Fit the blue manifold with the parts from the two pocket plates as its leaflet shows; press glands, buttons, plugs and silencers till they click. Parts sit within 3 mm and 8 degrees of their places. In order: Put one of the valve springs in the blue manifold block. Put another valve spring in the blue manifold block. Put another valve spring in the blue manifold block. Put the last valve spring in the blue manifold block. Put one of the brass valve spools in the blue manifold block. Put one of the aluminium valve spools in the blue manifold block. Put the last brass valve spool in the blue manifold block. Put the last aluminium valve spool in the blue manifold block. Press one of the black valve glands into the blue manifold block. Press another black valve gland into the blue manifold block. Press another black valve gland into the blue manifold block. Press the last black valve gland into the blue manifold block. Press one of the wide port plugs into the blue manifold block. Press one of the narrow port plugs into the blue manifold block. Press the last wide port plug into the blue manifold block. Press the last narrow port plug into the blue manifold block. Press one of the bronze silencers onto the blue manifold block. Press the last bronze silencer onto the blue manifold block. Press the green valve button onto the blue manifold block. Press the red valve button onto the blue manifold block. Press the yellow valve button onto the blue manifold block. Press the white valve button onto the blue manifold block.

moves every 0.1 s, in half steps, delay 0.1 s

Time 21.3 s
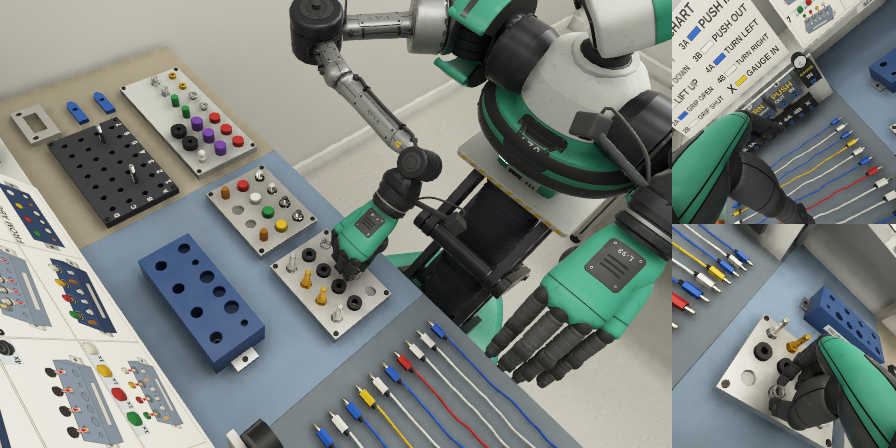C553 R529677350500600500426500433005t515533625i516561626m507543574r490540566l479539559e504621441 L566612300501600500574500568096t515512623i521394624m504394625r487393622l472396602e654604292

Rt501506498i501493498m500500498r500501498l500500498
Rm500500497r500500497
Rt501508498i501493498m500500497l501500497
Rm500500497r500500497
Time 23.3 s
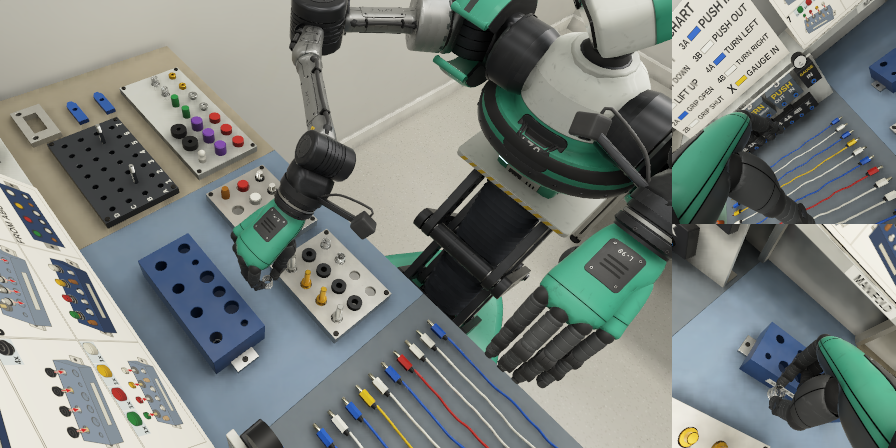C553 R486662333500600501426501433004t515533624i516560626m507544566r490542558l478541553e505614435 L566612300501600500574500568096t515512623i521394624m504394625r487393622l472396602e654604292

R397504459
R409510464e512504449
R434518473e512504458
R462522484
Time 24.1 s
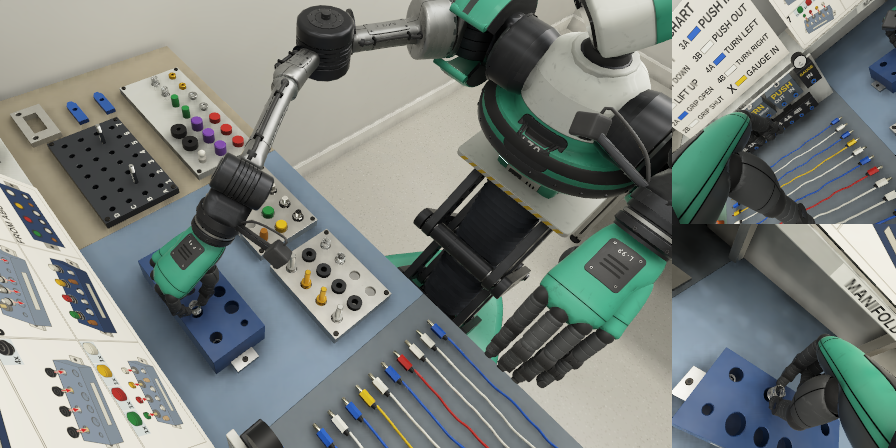C553 R465667325499600500426500433004t515533624i516560626m507544566r490542558l478541553e508616423 L566612300501600500574500568096t515512623i521394624m504394625r487393622l472396602e654604292

hold
hold
R502500499497498499500
R502502499
R501506502
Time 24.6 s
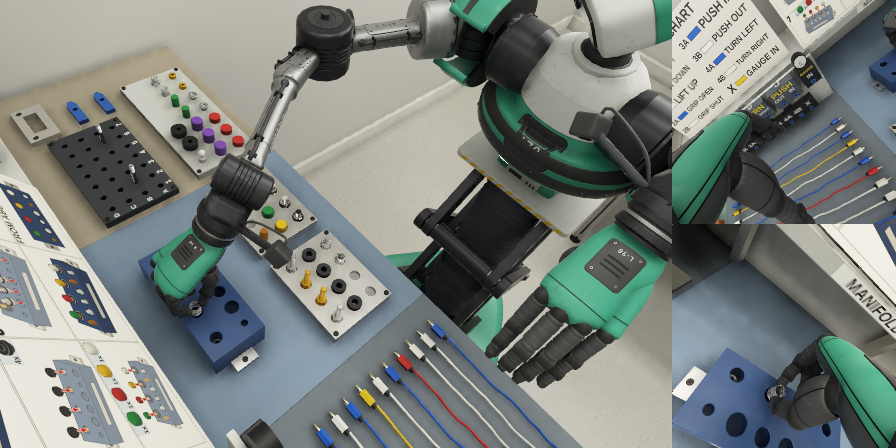C553 R466667325500600499426499433004t515533624i516560626m507544566r490542558l478541553e507617424 L566612300501600500574500568096t515512623i521394624m504394625r487393622l472396602e654604292

R501510502
R500512500
R500508500
hold
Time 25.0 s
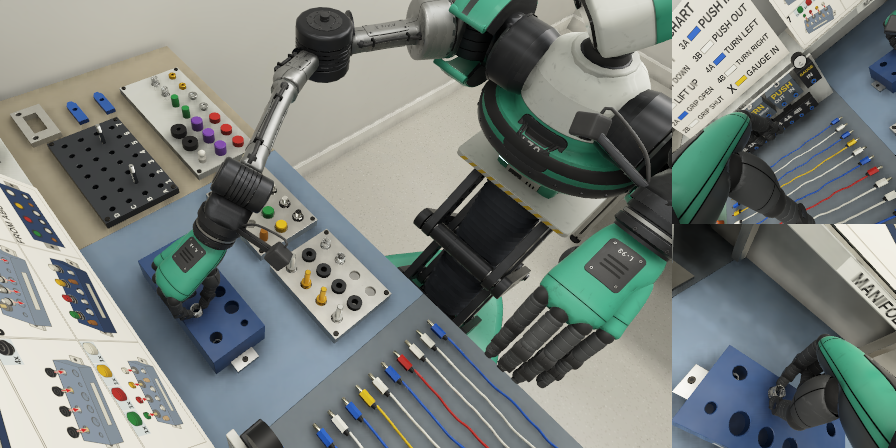C553 R466669325500600499426499433004t515533624i516560626m507544566r490542558l478541553e507618424 L566612300501600500574500568096t515512623i521394624m504394625r487393622l472396602e654604292

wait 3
Rt500504499i501496499
Rt500501500i500499500
Rt500499500i500501500
Rt500498500i499502500
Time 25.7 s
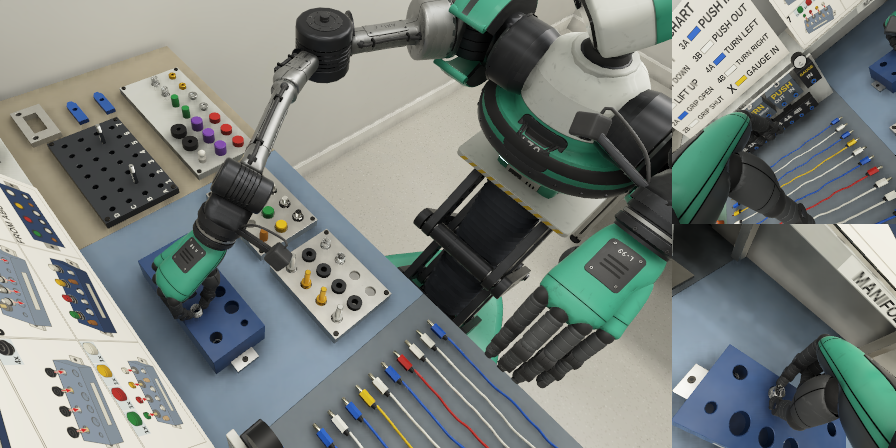C553 R466669325500600499426499433005t515532625i516560626m507544566r490542558l478541553e507618424 L566612300501600500574500568096t515512623i521394624m504394625r487393622l472396602e654604292

R500500500t500498500i499502500
Rt500497500i499503500
Rt500497500i499505500
hold
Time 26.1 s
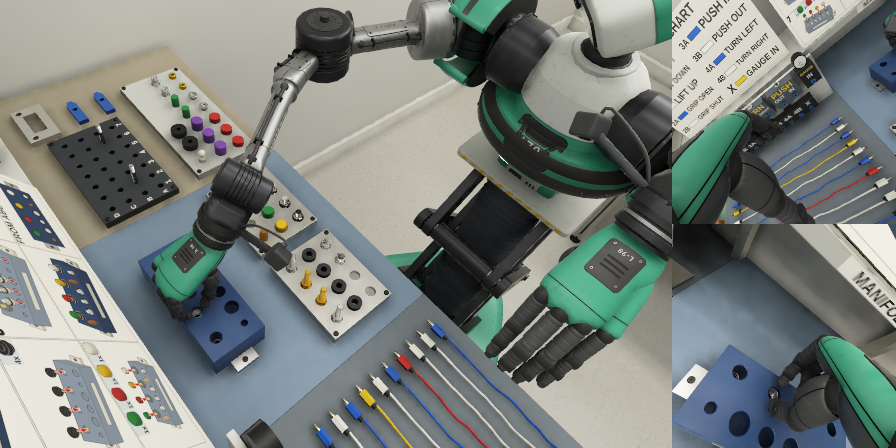C553 R466669325500600499426499433009t515529625i515563626m507544566r490542558l478541553e507618424 L566612300501600500574500568096t515512623i521394624m504394625r487393622l472396602e654604292

Ri500504500
Ri500503499
R504492503i500502499
R510478506m500500501r500500501l500500501
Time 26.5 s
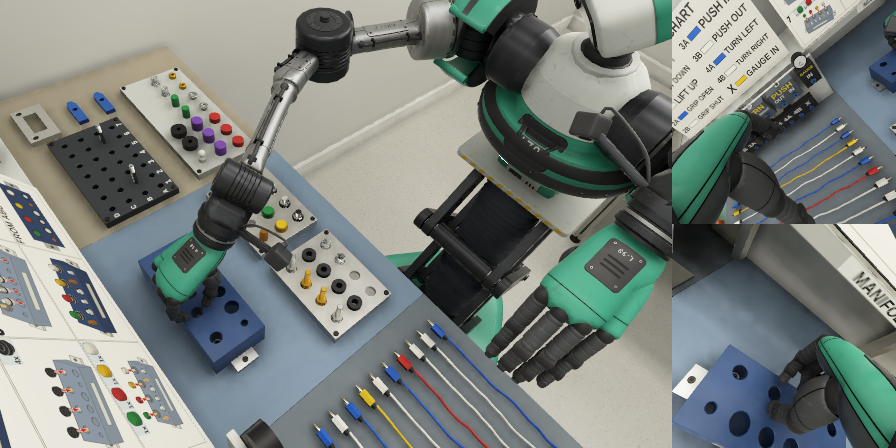C553 R466669325500600499426499433013t515528625i515567625m507544566r490542558l478541553e507618424 L566612300501600500574500568096t515512623i521394624m504394625r487393622l472396602e654604292

R529470517i500499500m500500504r500499504l500500503
R555472532i500498501m500500505r500499505
R576482546m499500505r500499505l500500503e485486557
R589492553502500499500i500498500m499499503r500499503
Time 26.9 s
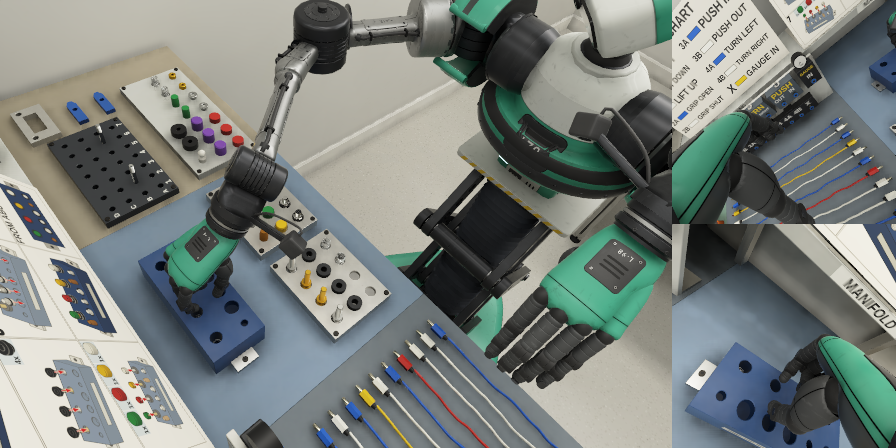C553 R473664329499600499426499433013t515528625i515567626m507544570r490541563l478540556e505615433 L566612300501600500574500568096t515512623i521394624m504394625r487393622l472396602e654604292

R595498557m500500502r500500502l500500502
R595502557m500500502r500500502
R595502557l501499502
R597502556m500500502e499494541
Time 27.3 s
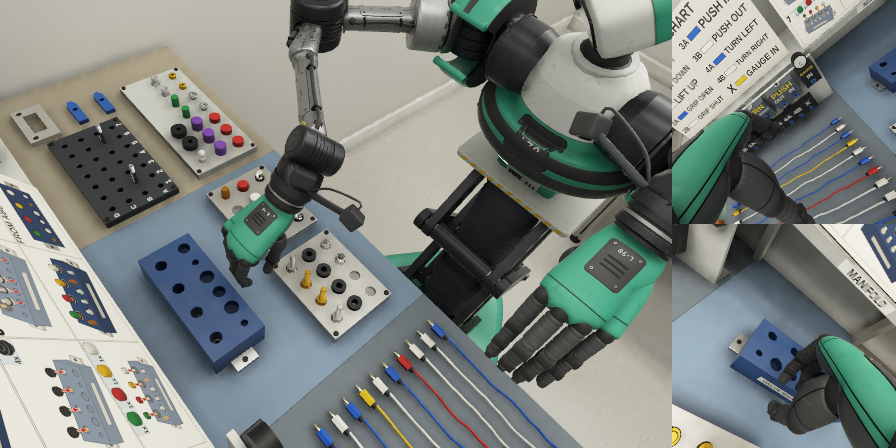C553 R492663340499600499426498433012t515528625i515566625m506543573r490540566l478540558e504615445 L566612300501600500574500568096t515512623i521394624m504394625r487393622l472396602e654604292

R597502556e500492534
R595504557e501496529
R589516553504500498500
R580532546
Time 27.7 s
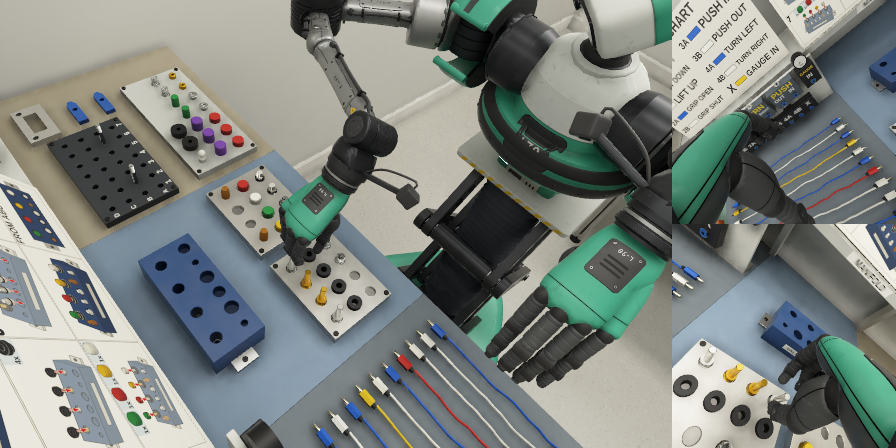C553 R512664351499600499426499433012t515528625i515566625m506543574r490540566l479539559e504615451 L566612300501600500574500568096t515512623i521394624m504394625r487393622l472396602e654604292

R561548536
R533552519
R513546507
R504536500
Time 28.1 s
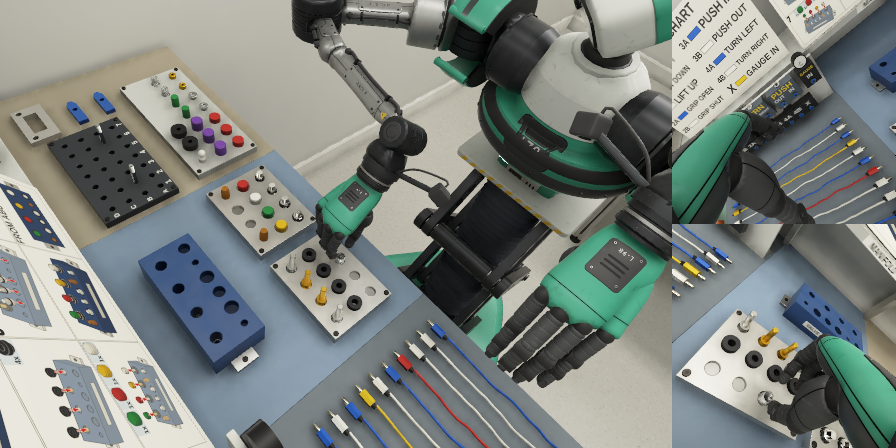C553 R522673357500600500426500433012t515528625i515566625m507543574r490540566l479539559e504619452 L566612300501600500574500568096t515512623i521394624m504394625r487393622l472396602e654604292

R502520499
hold
hold
hold
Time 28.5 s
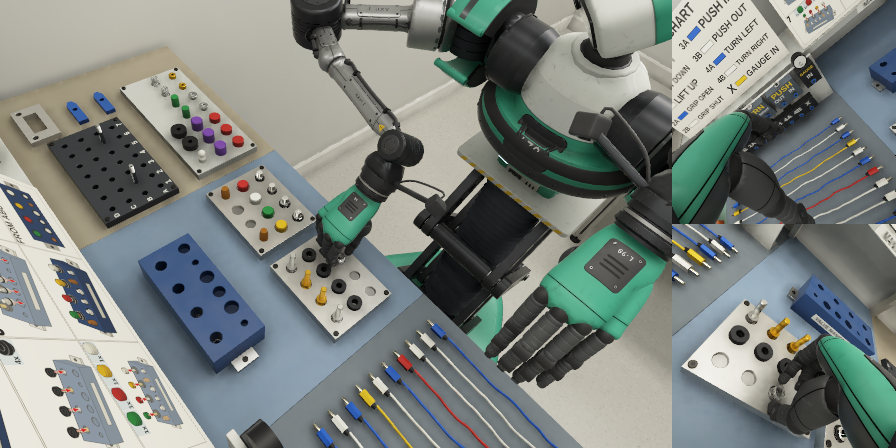C553 R523677357500600500426500433012t515528625i515566625m507543574r490540566l479539559e504621452 L566612300501600500574500568096t515512623i521394624m504394625r487393622l472396602e654604292

hold
R498500501t500503500i500497500
R497500504t500506500i500495500
hold
Rt500505500i500495500
hold
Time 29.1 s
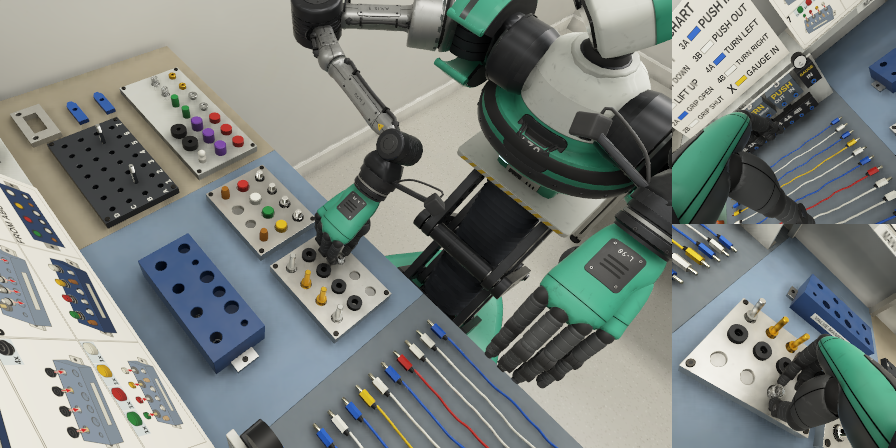C553 R522677358500600500426500433005t515532625i515562626m506543574r490540566l479539559e504621452 L566612300501600500574500568096t515512623i521394624m504394625r487393622l472396602e654604292

Rt501504499i501495499m500500499r500500499
Rt501507498i501493498m500500497r500500497l500500498
hold
R500498500t500509498i501492498m500500497r500500497l500500497
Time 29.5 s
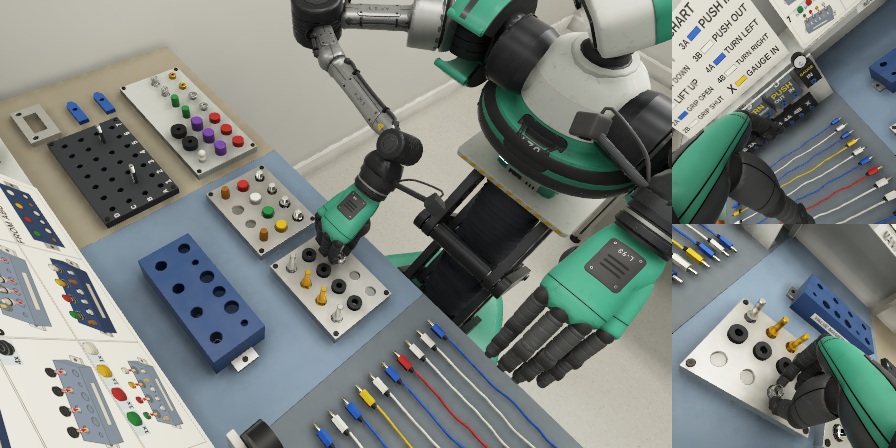C553 R522677358500600500426500433003t515533625i516560626m507543573r490540565l479540558e504621452 L566612300501600500574500568096t515512623i521394624m504394625r487393622l472396602e654604292

R500494500m500500497r500500497
R500486500m500500497r500500497l501501498
R500470500t501508498m500500497r500500497l501501498e499482498
R495456498e498474501
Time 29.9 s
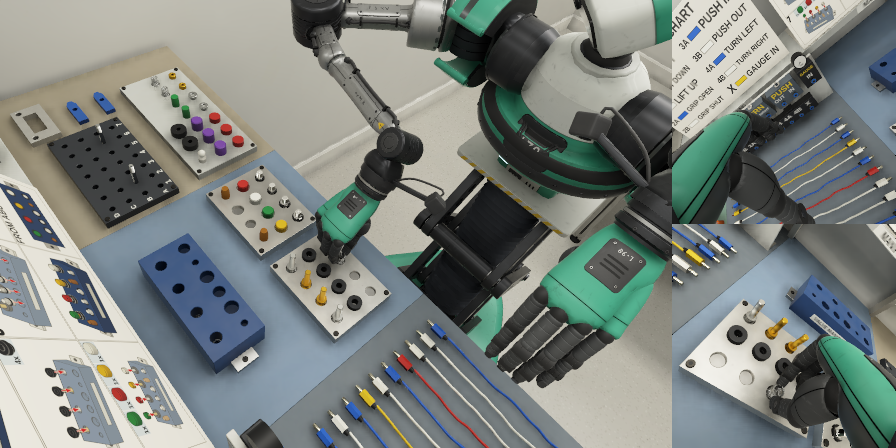C553 R522675358500600500426500433003t514534625i515560626m507543569r490540561l479540555e504619452 L566612300501600500574500568096t515512623i521394624m504394625r487393622l472396602e654604292

R475444491m500500497r500501498l500500498
R451440483
R428454474
R411474467m500501499r499501499
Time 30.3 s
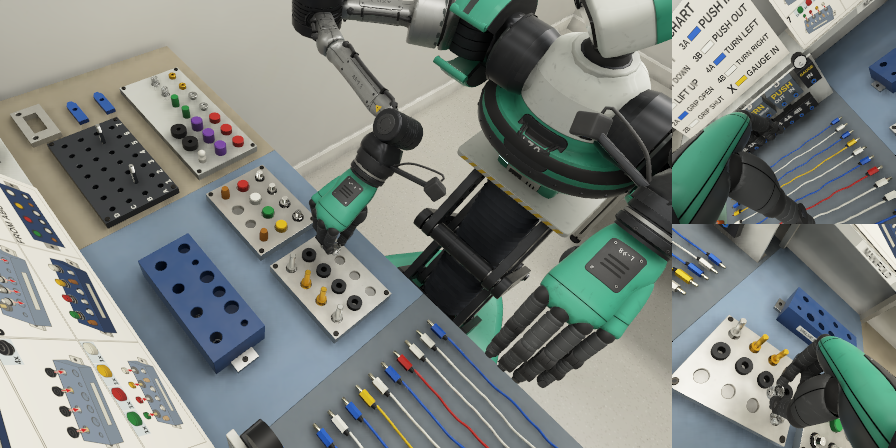C553 R516664355500600500426500433003t515534625i515560626m507544566r490541559l479540553e504614453 L566612300501600500574500568096t515512623i521394624m504394625r487393622l472396602e654604292

R402490463
R400496464e499496485
R400500464e499496476
R397500463e499498471
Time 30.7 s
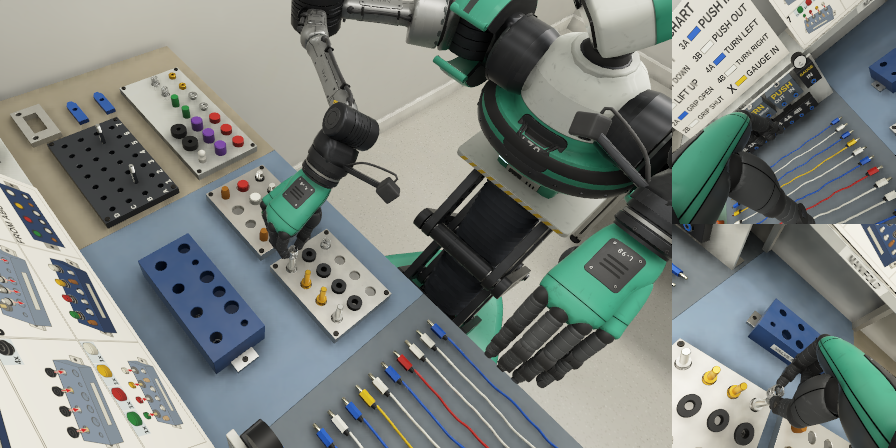C553 R495662348501600500426501433004t515534625i515560626m507545565r490541558l479540553e504614449 L566612300501600500574500568096t515512623i521394624m504394625r487393622l472396602e654604292

R399500462e499502464
R397498463e501502459
R400500464e503502453
R403502465
